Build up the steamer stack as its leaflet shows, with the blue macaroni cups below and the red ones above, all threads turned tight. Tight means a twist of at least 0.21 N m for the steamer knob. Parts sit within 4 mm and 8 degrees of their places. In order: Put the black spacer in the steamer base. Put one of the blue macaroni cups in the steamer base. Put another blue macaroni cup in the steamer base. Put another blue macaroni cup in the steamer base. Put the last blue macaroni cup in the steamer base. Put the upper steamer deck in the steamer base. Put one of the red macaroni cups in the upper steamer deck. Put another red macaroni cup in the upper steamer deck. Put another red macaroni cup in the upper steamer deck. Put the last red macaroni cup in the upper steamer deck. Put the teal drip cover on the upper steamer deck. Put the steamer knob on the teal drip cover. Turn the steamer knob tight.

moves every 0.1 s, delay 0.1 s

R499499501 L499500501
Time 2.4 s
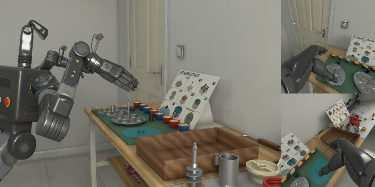C510 R483540561544562565577511437096t515488623i521606624m504606625r487607622l472604602e422572504 L421546697573566483457525413096t515512623i521394624m504394625r487393622l472396602e329554739

R499496501e509503504 L499496500e508510497
R498488500e524504512 L498488500e518523491
R499482500500500499500e533501518 L499482501500500499500e523527484
R500482501e532497519 L500483501e523526480
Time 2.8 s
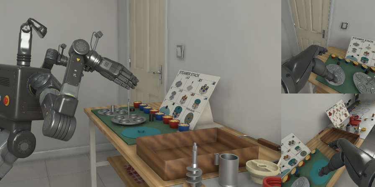C510 R483537561544561566577511438096t515488623i521606624m504606625r487607622l472604602e427573507 L420542696573566483457525413096t515512623i521394624m504394625r487393622l472396602e333559738

R500487503e520495513 L501490502e523527478
R500495503499500501500e507496505 Le520526480
L500501502
L499500501500500500500
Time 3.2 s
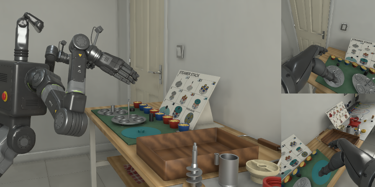C510 R483533561544562565577511437096t515488623i521606624m504606625r487607622l472604602e436571512 L421539697574565482457525413096t515512623i521394624m504394625r487393622l472396602e342570729

L499499501
hold
B500499498
B502497489
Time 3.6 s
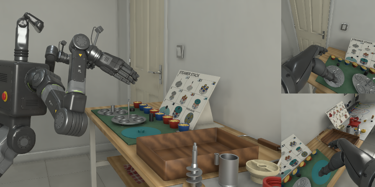C510 R483533561544562565577511437096t515488623i521606624m504606625r487607622l472604602e436571512 L421539697573566482457525413096t515512623i521394624m504394625r487393622l472396602e343571728

B505492474
B508487458
B511483446
B512480437
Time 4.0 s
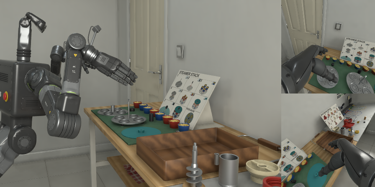C510 R482533548550562561571511430096t515488623i521606624m504606625r487607622l472604602e433571505 L433539689572565475449525418096t515512623i521394624m504394625r487393622l472396602e355571728

B512479434
B512479434
B511481438
B510483447
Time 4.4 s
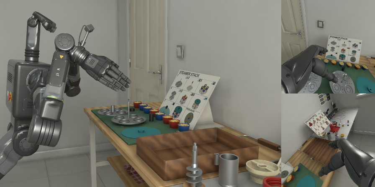C510 R478533518561562549555511417096t515488623i521606624m504606625r487607622l472604602e420571488 L458539666565566462433525430096t515512623i521394624m504394625r487393622l472396602e389571721

B508487460
B505492474
hold
hold
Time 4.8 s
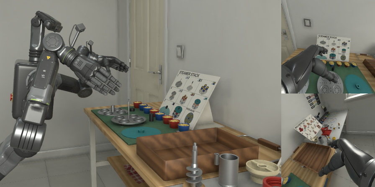C510 R474533503566562543546511412096t515488623i521606624m504606625r487607622l472604602e411571477 L469539653560566455426525437096t515512623i521394624m504394625r487393622l472396602e409571713

hold
hold
hold
hold
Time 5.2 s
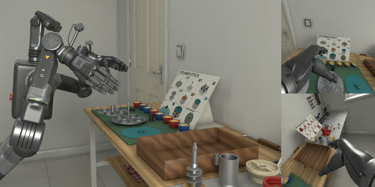C510 R473533504566562543546511412096t515488623i521606624m504606625r487607622l472604602e411571477 L468539654561565455426525437096t515512623i521394624m504394625r487393622l472396602e409571713

hold
hold
hold
Li499500500m500508500r500502501
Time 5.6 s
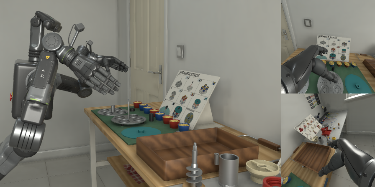C510 R473533504566562543546511412096t515488623i521606624m504606625r487607622l472604602e411571477 L469539653561566455426525437096t515512623i521394624m504394625r487393622l472396602e410571713

Li497500500m500530494r500525500l501510505
Li495500500m501552474r501555484l504540505
Li495500500m502549454r502558458l507562483
Lm502528459r502535448l506550456
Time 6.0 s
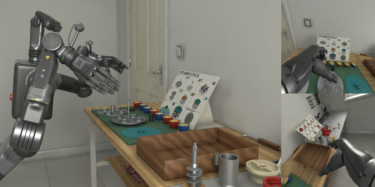C510 R473533504566562543546511412096t515488623i521606624m504606625r487607622l472604602e411571477 L469539653561566455426525437080t515512623i517395624m505440608r488438613l475426609e410571713

Lm501508477r501511464l503521457
Lr501501485l500501478
Ll500499495
Ll501500498
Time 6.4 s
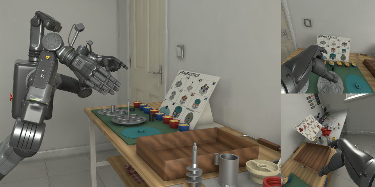C510 R473533504566562543546511412096t515488623i521606624m504606625r487607622l472604602e411571477 L469539653561566455426525437072t515512623i515395624m506456575r490460567l479461563e410571713

Ll501500498
hold
Ll500500498
Rm500498500
Ri498500500m500481499r500489501l500498501
Ri496500500m500456485r500458494l502476507
Ri495500500m502446462r502437467l506446496
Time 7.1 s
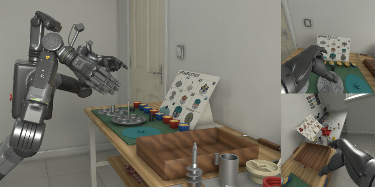C510 R473533504566562543546511412096t515488623i521606624m504600625r488604622l472604603e411571477 L469539653561566455426525437072t515512623i515395624m506456575r490460566l479461560e410571713

Rm502461457r503451448l507440468
Ri498500500m502484471l505464455
Rl501491466
Rm500499494r500500496l500501485
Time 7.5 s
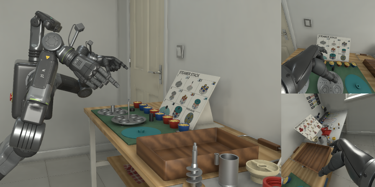C510 R473533504566562543546511412071t515488623i516604624m506544581r490539574l479538576e411571477 L469539653561566455426525437072t515512623i515395624m506456575r490460566l479461560e410571713

Rm500500495r500501495
Rl500500497
hold
hold
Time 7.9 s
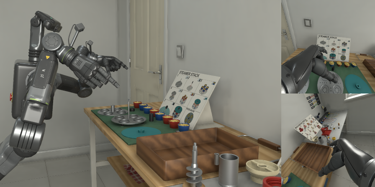C510 R473533504566562543546511412072t515488623i515606624m506543574r490540567l479539560e411571477 L469539653561566455426525437072t515512623i515395624m506456575r490460566l479461560e410571713

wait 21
R500499501
R501500502
R502500503
R504501504501499500500
R506502505502498500500e504503502
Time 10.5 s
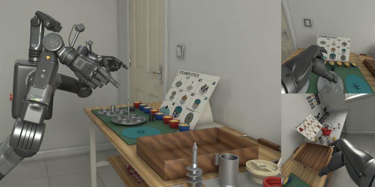C510 R474533504566562543546511412072t515488623i515606624m506543574r490540566l478539559e411571477 L469539653561566455426525437072t515512623i515395624m506456575r490460566l479461560e410571713

R507503507502498500500e507505503
R509504509502498500500e507504503
R511505511503498501500e506505502
R512506513503497501500e508505503
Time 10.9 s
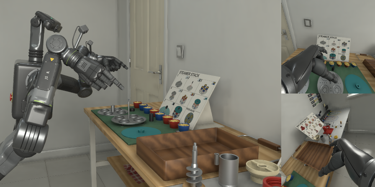C510 R477535507565561546549514414072t515488623i515606624m506543574r490540566l478539559e413573478 L469539653561566455426525437072t515512623i515395624m506456575r490460566l479461560e410571713

R514506514503496500500e509505505
R515507516503496500500e509506505
R515508519504496501500e511505505
R516508522504495501500e512506505
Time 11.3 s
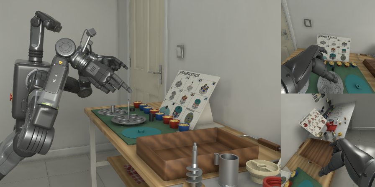C510 R483538513561559553553519417072t515488623i515606624m506543574r490540566l478539559e417575480 L469539653561566455427525437072t515512623i515395624m506456575r490460566l479461560e410571713

R517508523504495500500e512505506
R517508525504494500500e513506507
R517508528504494501500e515505507
R517508531504494501500e517504508
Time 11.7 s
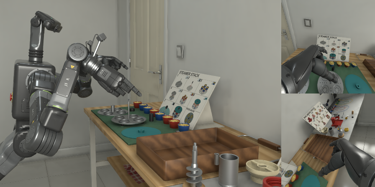C510 R490542523556556561559524423072t515488623i515606624m506543574r490540566l478539559e422577482 L469539653561566455426525437072t515512623i515395624m506456575r490460566l479461560e410571713

R515509532503493500500e516505509
R514508534503493500500e516505509
R513507535503493500500e518503510
R513507536502493500500e518502510
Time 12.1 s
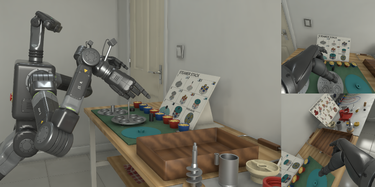C510 R497547538549553569566529431072t515488623i515606624m506543574r490540566l478539559e430578486 L469539653561566455426525437072t515512623i515395624m506456575r490460566l479461560e410571713

R512507537501493500500e519501511
R510506537501493500500e519500511
R508506537500493499500e519499511
R507505537499494499500e519498511
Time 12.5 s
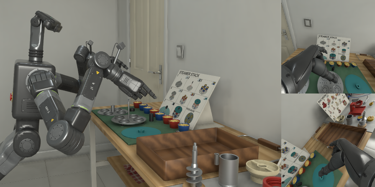C510 R503550554541552575573531439072t515488623i515606624m506543574r490540566l478539559e438578490 L469539653561566455427525437072t515512623i515395624m506456575r490460566l479461560e410571713

R506504537499494499500e519496512
R504504537498493498500e518496511
R502505536497493498500e518495511
R501505534497494498500e517494510
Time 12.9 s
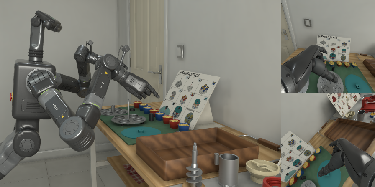C510 R505553570534553577579528446072t515488623i515606624m506543574r490540566l478539559e446576495 L469539654561566455427525437072t515512623i515395624m506456575r490460566l479461560e409571713

R500505533497494497500e515492509
R499505532497494497500e514491509
R498504530497494497500e513489508
R497505527496495497500e513489507
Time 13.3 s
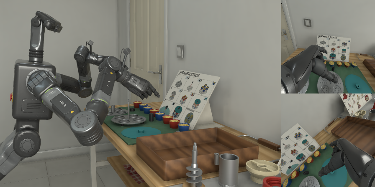C510 R506556584529556578585522452072t515488623i515606624m506543574r490540566l478539559e454572500 L469539653561566455426525437072t515512623i515395624m506456575r490460566l479461560e410571713

R496506525495495497500e512489507
R496505523496495497500e511488507
R496505520496495497500e509488505
R496506518496496497500e508489505
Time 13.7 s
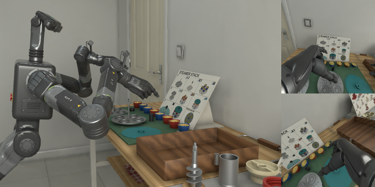C510 R505559595526560576589515457072t515488623i515606624m506543574r490540566l478539559e459567503 L469539654561566455426525437072t515512623i515395624m506456575r490460566l479461560e410571713

R496505516496497497500e508488505
R496505514496497497500e507489504
R497505512496497497500e506490504
R497505510496497498500e505491503
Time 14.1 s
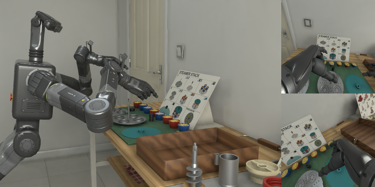C510 R504562602525563573592509461072t515488623i515606624m506543574r490540566l478539559e463562506 L469539654561566455426525437072t515512623i515395624m506456575r490460566l479461560e410571713

R497504508497497498500e504492503
R497504507497498498500e503493501
R498503506498499499500e503493502
R498502505498499499500e503494502
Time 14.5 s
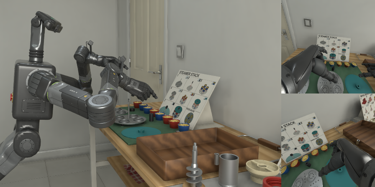C510 R503565606524566571593504465072t515488623i515606624m506543574r490540566l478539559e465559507 L469539654561566455426525437072t515512623i515395624m506456575r490460566l479461560e410571713

R498502503498499499500e502497501
R498500502e501498500
Re500498500
hold
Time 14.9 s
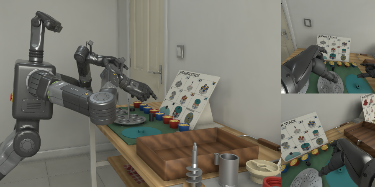C510 R503566607524568570594502466072t515488623i515606624m506543574r490540566l478539559e466557508 L469539654561566455426525437072t515512623i515395624m506456575r490460566l479461560e410571713

hold
hold
L499499500
hold
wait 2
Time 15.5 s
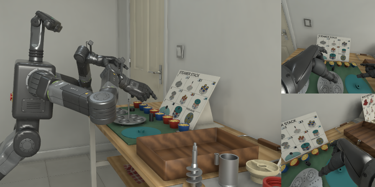C510 R503566607524568570594502466072t515488623i515606624m506543574r490540566l478539559e465557508 L469539653561566455426525437072t515512623i515395624m506456575r490460566l479461560e410571713

R498498501
hold
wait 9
R499500503500499499500t500504501i500497501 L501503506500498500500t500496501i500509502
R501503507499498499500t500509502i500491502 L504509513499496501500t500491502i500515502
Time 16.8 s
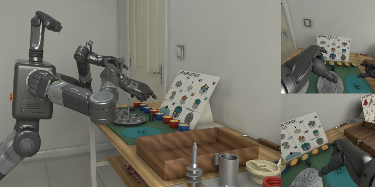C510 R503566608524568570594502466072t515488623i515606624m506543574r490540566l478539559e466557508 L469539653561566455426525437072t515512623i515395624m506456575r490460566l479461560e410571713

R503508513499497500500t500512501i500489501 L508518524498493502500t500489501i500516501
R504511519499497500500t500513500i500488500 L512525534497490503500t500487500i500505500
R505513522499496500500t500510500i500489500 L513529539496489503500t500490500i500504500
R506513522499495499500t500510500i500488500 L513531540496488503500t500494501i501509500m500500499r500500499l500499499
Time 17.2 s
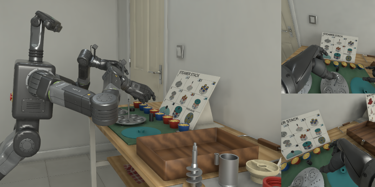C510 R504569613521568570595501469052t515501625i515593625m506543574r490540566l478539559e468559512 L473547663563566460432521429051t515499625i515411626m506456575r490460566l479461560e403577716

R505513521500495499500t500512500i500487500 L514531540497488503500t500499500i500501500l500499500
R505513521500496500500t500511500i500489500 L514531540497488503500t500493500i500505500l500500499
R506513522499496500500t500509500i500495500 L514531540497488503500t500499499i500497500l501500500e481510505
R506513522499495499500t500502500i500497500 L515531540497487503500r500500501l501500500e484508504
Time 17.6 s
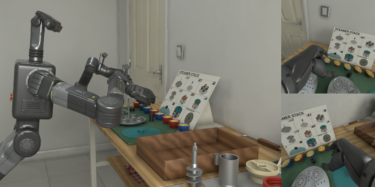C510 R507576622516569570597501476030t515515625i515577625m506543574r490540566l478539559e470563518 L480561681566568467445513418042t515493625i515415626m506456574r490460566l479461559e392584719

R506513522500495499500t500502500 L515531540497487503500
R506513521500496500500t500502499i500495499e505504516 L515530539497488503500m500500501
R505513521499496500500t501510498i501489498m500500498r500501498l501501498 L516530539497488503500
R505511521499496499500t500501500i500501500m500500501r500501500l501500500 L516528538497488503500
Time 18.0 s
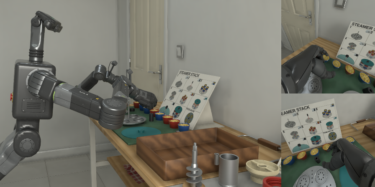C510 R510582632512570571599500483024t515519624i515573625m506543574r490540566l478539559e473566526 L487575699568570476461507408043t515493624i515414626m506456574r490460566l479461559e386587719

R504511518500496499500m500500501r500500501 L516524533497489503500
R503509515500497500500t499496501i499506501 L514518526498491502500
R502506510500498500500 L510511517499494501500
R501503505 L506506510499497501500
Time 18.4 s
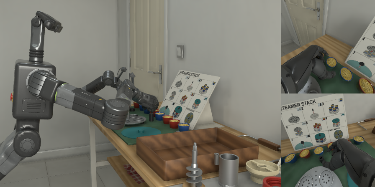C510 R512587641508571570599500489023t515521624i516574625m506543574r490540566l479539559e474569532 L494586714568572484475501403043t515493624i515413626m506456575r490460566l479461559e388590717

L503501504500498500500
R499499500
hold
L499499500
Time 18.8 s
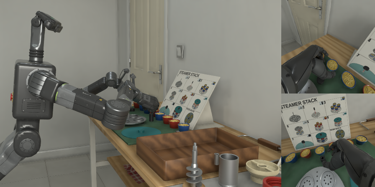C510 R512588642507570571599500490023t515520625i515574625m506543574r490540566l479539559e474569533 L496588717568572485479500402043t515493624i515413626m506456575r490460566l479461559e389590716

hold
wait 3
R499499499 L498497499
hold
R500499499
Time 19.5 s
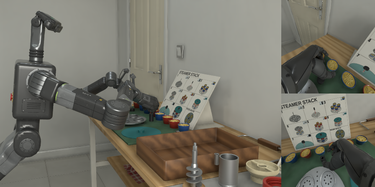C510 R512588642507570571599500490023t515520625i515574625m506543574r490540566l479539559e474569533 L496588717568572486479500402043t515493624i515413626m506456575r490460566l479461559e389590716

R500499499
hold
hold
Re503488498
Re506478497
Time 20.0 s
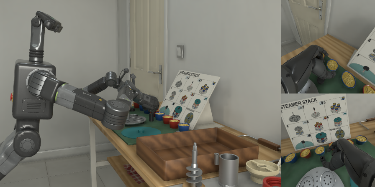C510 R512589642507570571599500490023t515520625i515574625m506543574r490540566l479539559e474569533 L496588717568572486479500402043t515493624i515413626m506456575r490460566l479461559e389590717

Re506475497
Re505477498
Re505475499
hold
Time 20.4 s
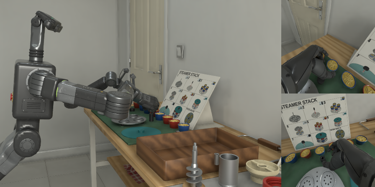C510 R512588642508570571599500490023t515520625i515574625m506543574r490540566l479539559e476560532 L496588717568572486479500402043t515493624i515413626m506456575r490460566l479461559e389589716

Re502491500
Le500497502
hold
hold
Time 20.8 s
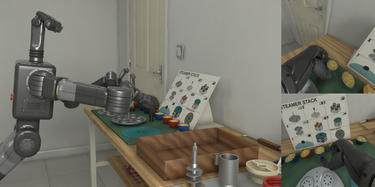C510 R512588642507570571599500490023t515520625i515574625m506543574r490540566l479539559e477554532 L496588717568572486479501402043t515493624i515413626m506456575r490460566l479461559e389589717

hold
R499503502
R500508505
R500515509
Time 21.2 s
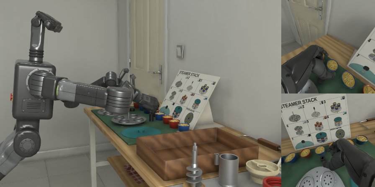C510 R512590643507570571599500490023t515520625i515574625m506543574r490540566l479539559e477555532 L496588717568572486479500402043t515493624i515413626m506456575r490460566l479461559e389589717

R501519512
R501518511499500500500
R500514509t500504500i500497500
R499509506t500510500i500492500
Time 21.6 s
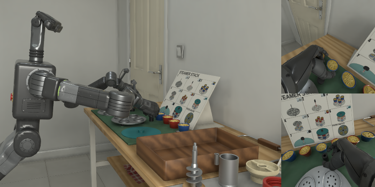C510 R513598647507571570600500490023t515520625i515574625m506543574r490540566l479539559e478560537 L496588717568572486479500402043t515493624i515413626m506456575r490460566l479461559e389589717

R500505503t500512500i500488500
R500501501t500505500i500492500
Rt500504500i500494500
Rt500503499i500497499r500500499
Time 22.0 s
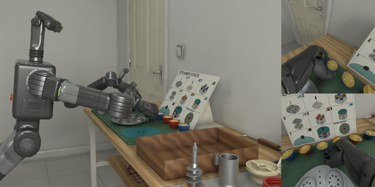C510 R513600649507571570600500490010t515529625i515565626m506543574r490540566l479539559e478562539 L496588717568572486479500402043t515493624i515413626m506456575r490460566l479461559e389589717

Rt501508497i501493497m500500497r500500497l500501498
R499498499t501510497i501491497l500500497
R499492499500499500500m500500497r500500497l501500497
R498484499t501510498i502491498m500500497r500500497l501500497
